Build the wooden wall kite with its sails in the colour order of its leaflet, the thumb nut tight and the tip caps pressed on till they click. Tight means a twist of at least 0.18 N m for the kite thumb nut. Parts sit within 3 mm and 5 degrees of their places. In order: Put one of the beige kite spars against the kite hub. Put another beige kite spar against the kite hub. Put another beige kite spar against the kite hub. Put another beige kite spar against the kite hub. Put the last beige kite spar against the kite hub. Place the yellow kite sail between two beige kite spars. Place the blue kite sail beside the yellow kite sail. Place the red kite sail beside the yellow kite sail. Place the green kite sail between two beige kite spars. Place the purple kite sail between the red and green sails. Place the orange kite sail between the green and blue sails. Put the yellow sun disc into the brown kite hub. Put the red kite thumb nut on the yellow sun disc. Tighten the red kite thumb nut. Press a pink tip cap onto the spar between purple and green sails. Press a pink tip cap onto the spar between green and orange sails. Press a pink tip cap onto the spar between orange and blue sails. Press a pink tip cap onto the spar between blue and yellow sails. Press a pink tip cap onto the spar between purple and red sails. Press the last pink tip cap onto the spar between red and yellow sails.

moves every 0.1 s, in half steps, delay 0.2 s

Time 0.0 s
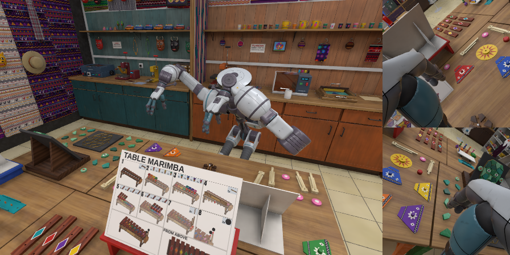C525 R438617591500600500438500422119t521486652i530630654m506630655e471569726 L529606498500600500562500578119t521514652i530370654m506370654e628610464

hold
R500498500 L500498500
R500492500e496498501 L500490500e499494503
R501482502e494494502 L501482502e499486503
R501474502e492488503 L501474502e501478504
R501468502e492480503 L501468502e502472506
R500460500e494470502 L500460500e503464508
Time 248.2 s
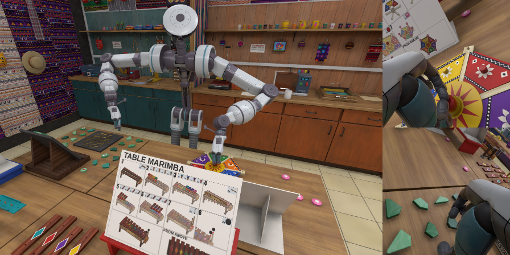C525 R365650579500600500536500407032t524522636i524594637m509554593e319544696 L536667495501600499533501594000t522452630i529435631m509445584e637577581

L500518504504556502500t504486494i502511496m500500498
L500518504504550500500t504486494i502512496m500500496
L502518502502550500500
L504520502502548500500i503512495m500500497
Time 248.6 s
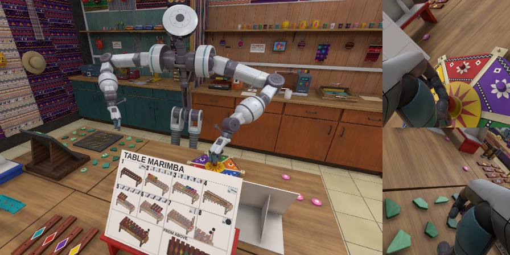C525 R365650579500600500536500407032t524522636i524594637m509554593e319544696 L535667495500600499570500571000t522450630i528436632m509445583e638564574

L504520502502548498500t505485494m500499497
L504520502502548498500i503512494
L502520502502550498500
L502520502502550498500i503513494
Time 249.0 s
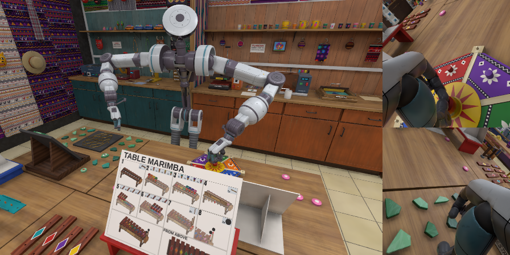C525 R365650579500600500536500407032t524522636i524594637m509554593e319544696 L535666495500600499590501543000t522450631i528436632m509444579e637563571

L502520502502560498500t504487494i502511495m500500498e476544480
L500520502502572498500t504491496i502508497m500499497e466554472
L500520502502582500500t503496499i501504500m500499497
L498520506504596498500t502500501i500499502m500499497
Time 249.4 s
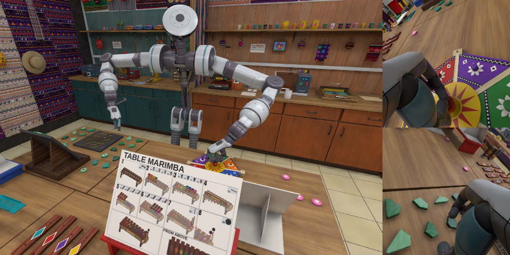C525 R365650579500600500536500407032t524522636i524594637m509554593e319544696 L535666494500600499600500502000t522450631i529437633m509444577e633570567

L498520508502608498500t502495498i499503499m500501502
L498520506502616498500t504488495i501509496m500501504
L498520504502618496500t504485493i502512494e416552430
L496520504502618496500m500500501e418538430
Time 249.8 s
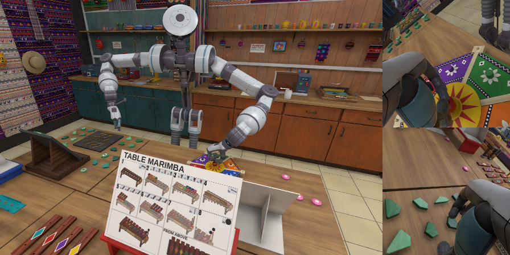C525 R365650578500600500536500407032t524522636i524594637m509554593e319544696 L535667495498600499575501434000t522451631i528437632m509444578e620584557

L498518504502608496500
L498518502502570496500
Lt505484494i503513494
L500518500500506500500
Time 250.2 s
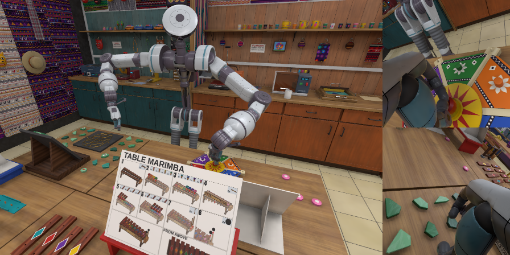C525 R365650578500600500536500407032t524522636i524594637m509554593e319543696 L534667496500600500514500401000t522450631i528437632m509444579e608589546

hold
hold
L498520500
L498518500t504487494i502512494
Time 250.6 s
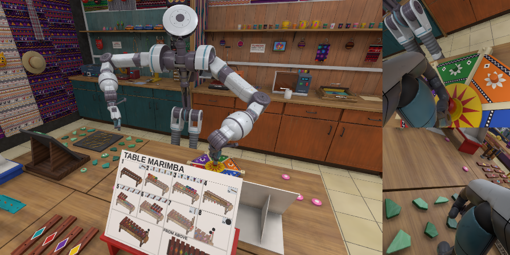C525 R365650578500600500536500407032t524522636i524594637m509554593e319543696 L535666496500600500512500401000t522450631i528436633m509444579e607589545

L498516500t503498500i500500499m500501505
L498512500t502513501i498485501m500502509
L500504500t500522502i497479502m499500508
L498494500500492500500t501522504i497481503m499500508
L496488498500470500500t502518503i497481502m500500506
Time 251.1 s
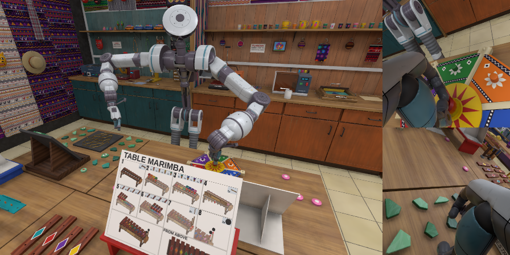C525 R365650578500600500536500407032t524522636i524594637m509554593e319543696 L534667496500600500512500401000t523454630i528430632m509446586e607589545

L496488498500442500500t502507500i499492500
L500494500498416502500t501501499m500500502
L502500500498400502500i500501500
L504502500498394502500e574456562
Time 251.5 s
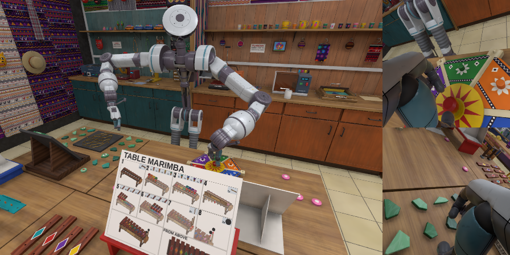C525 R365650578500600500536500407032t524522636i524594637m509554593e319543696 L534664495501600500540499408026t525475634i525409635m509446592e613587550

L504502498498392504500
L504500498498392504500i500501500
L504500502498398504500
L502498502496412504500
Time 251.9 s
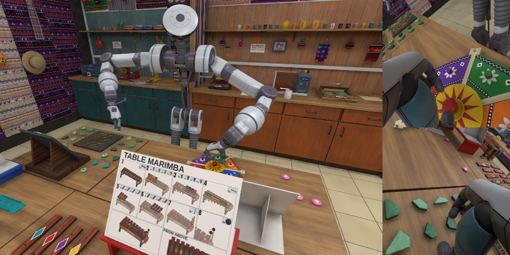C525 R365650578500600500536500407032t524522636i524594637m509554593e319543696 L534664494502600500592498462024t525473633i525410635m508446593e627577562

L502500502496426504500
L502502502496434502500
L502502502496440502500
L500500502496446502500
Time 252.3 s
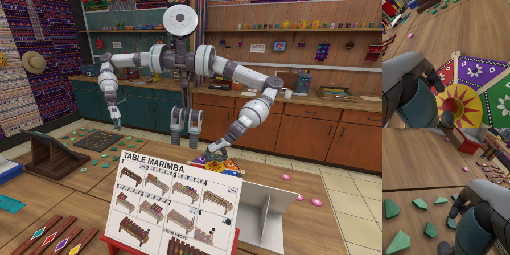C525 R365650578500600500536500407032t524522636i524594637m509554593e319543696 L535664494501600501597499522024t525473633i525411635m508446593e636565569

L500500502498450502500e512488518
L500500502498452502500e510508524
L500510502498466500500
L500520502498486500500
